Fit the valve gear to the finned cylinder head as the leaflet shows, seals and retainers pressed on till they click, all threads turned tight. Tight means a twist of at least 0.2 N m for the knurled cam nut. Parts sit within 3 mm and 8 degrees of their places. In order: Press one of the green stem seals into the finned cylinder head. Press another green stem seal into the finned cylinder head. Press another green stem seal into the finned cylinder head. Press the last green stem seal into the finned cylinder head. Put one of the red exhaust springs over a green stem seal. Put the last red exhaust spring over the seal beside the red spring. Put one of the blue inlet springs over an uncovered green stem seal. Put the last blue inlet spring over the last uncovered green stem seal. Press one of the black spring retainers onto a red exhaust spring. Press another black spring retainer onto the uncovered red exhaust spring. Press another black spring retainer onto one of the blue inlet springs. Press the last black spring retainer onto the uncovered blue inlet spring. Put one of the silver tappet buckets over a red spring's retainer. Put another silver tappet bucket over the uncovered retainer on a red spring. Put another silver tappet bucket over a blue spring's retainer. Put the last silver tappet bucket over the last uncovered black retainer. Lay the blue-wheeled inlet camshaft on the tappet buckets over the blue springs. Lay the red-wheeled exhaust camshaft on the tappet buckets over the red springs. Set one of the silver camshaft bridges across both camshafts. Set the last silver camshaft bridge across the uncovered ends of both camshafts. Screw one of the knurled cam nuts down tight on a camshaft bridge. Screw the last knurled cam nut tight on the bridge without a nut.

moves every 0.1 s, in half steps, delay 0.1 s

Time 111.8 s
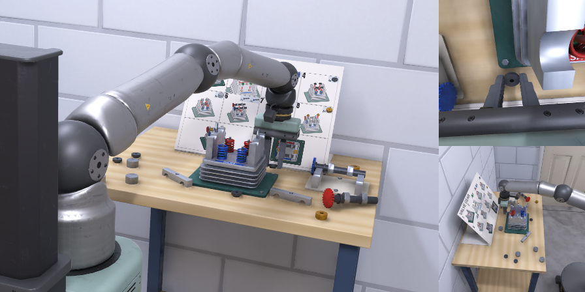C517 R540628640500600501404500526024e487556567

R481400487502454505500
R473404486504438506500
R470416483505428508500
R467432479507422509500
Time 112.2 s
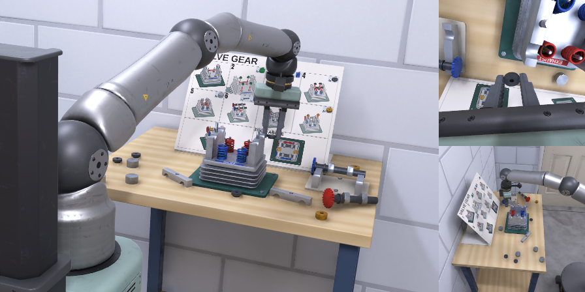C517 R536607637496600502400496493024e485543563

R467450479510420508500
R463462480510418508500
R465478480512418509500
R467494479514420507500
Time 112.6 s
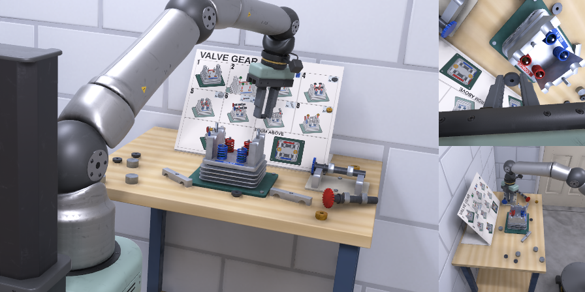C517 R528595633488599504423493437024e483530557

R470524483515428506500
R473550486511438504500
R485560490507464503500
R495550496504488501500
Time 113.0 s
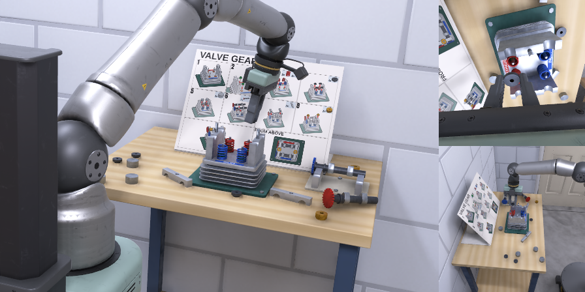C517 R521600629481598505467499405024e484524552

R500528500
R502510501
hold
hold
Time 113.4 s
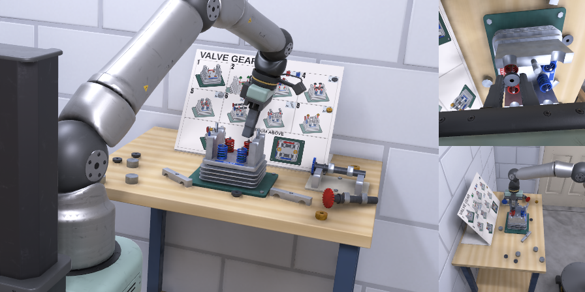C517 R521607628480598506473500404024e485525552

R502504501
R502508501
R503512499
R501514498
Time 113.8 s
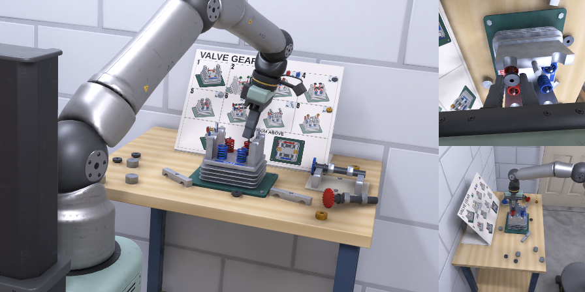C517 R521608628480598506472500404024e485526552

R500512500
R500510500
hold
hold
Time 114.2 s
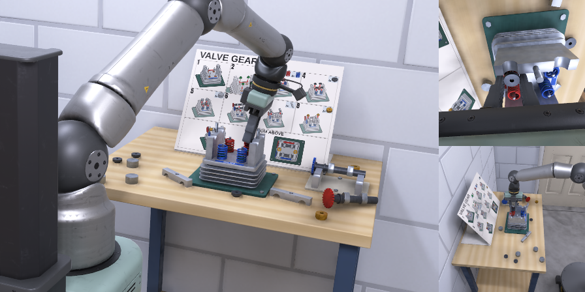C517 R521610628480598506472500404024e485526553

hold
R500500500500500500510
R500500500500500500508
hold
hold
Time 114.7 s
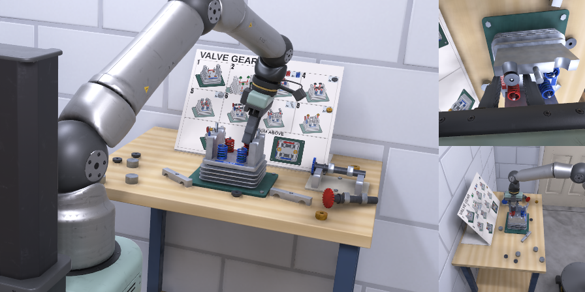C517 R521610628480598506472500404032e485526553

R500496500498500493500
R502490501496500483500
R503484499492500476500
R503484499493500474500
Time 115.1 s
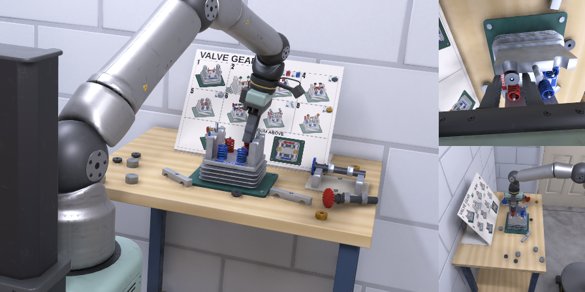C517 R521609628486599504472500404032e483525553

R503488499494500481500
hold
R502500501499500497500
hold
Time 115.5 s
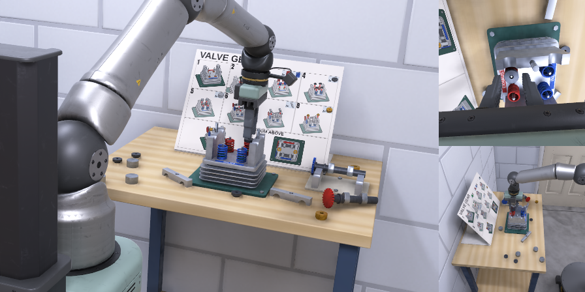C517 R522607628499600500472500404032e477523554

R499500502500498500481
R500500500
R500500500500500500500
hold
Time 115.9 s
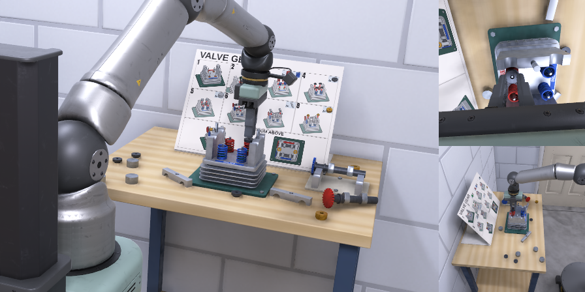C517 R522607628500600500473500404013e477523554

R500506500
R500518500
R500524500
R500524500
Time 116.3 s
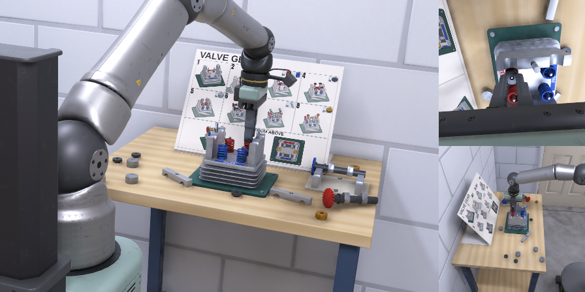C517 R522609628500600500473500404013e477523555

R500528500
R498534499
R498538499
R500536500
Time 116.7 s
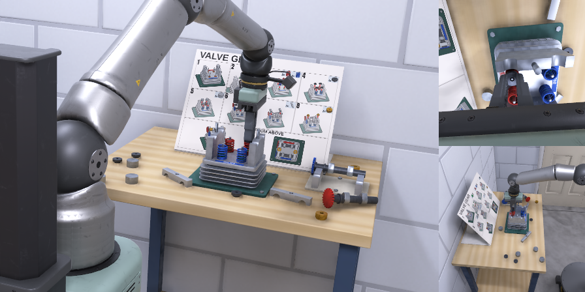C517 R522609628500600501473501404013e477523555

hold
hold
R500516500
R498494499
R490470503
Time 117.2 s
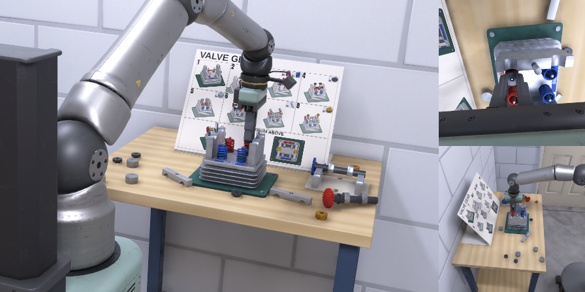C517 R522609628500600500473500404013e477524555

R478448509
R446454518
R417474529
R399496535
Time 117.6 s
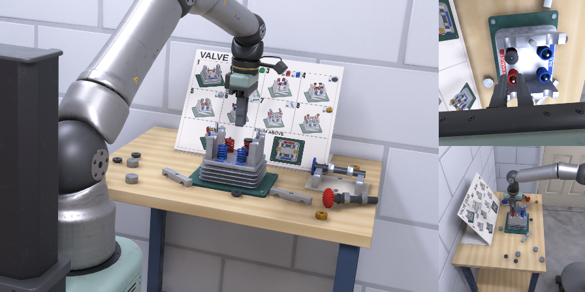C517 R513601631500600500473500404013e473520554

R399510537500500500527
R399522535e462504516
R400530533
R402534534
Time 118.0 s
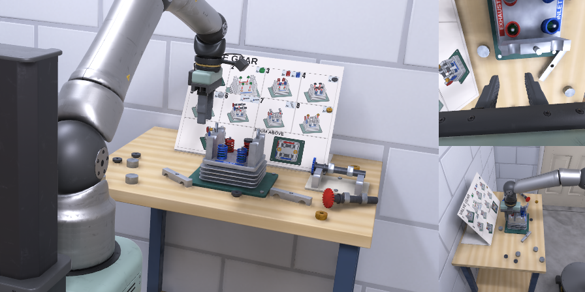C517 R491604639500600500473500404040e463519557

R401536536
R404540535
R405542531
R407544532
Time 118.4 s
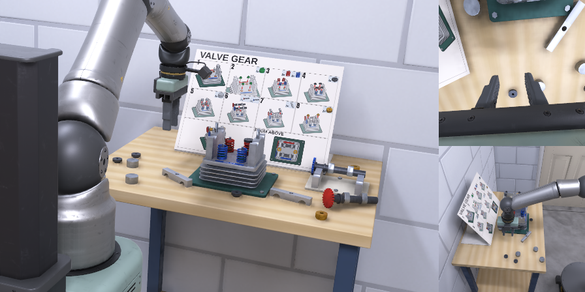C517 R469612647500600500473500404040e454524562

R412546531
R429542525
R451534518
R476520508
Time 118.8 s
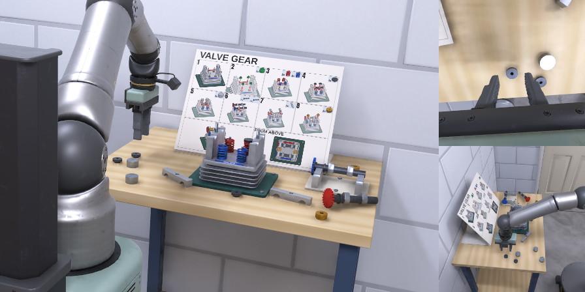C517 R452621653500600500473500404040e445531567

hold
hold
hold
R502518501
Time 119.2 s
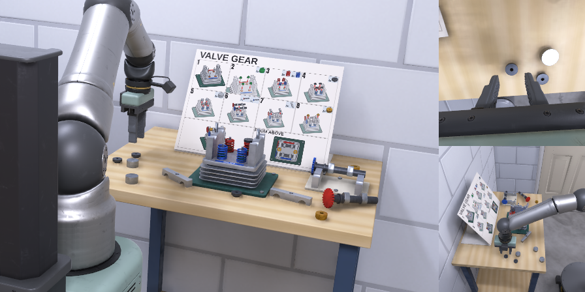C517 R450623653500600500473500404040e444533569

R502536501
R500546500
R498542499
R500532500
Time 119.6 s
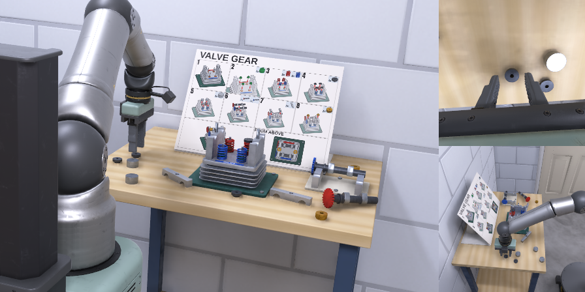C517 R450630653500600500473500404040e444536570

R500520500
R500508500
hold
hold
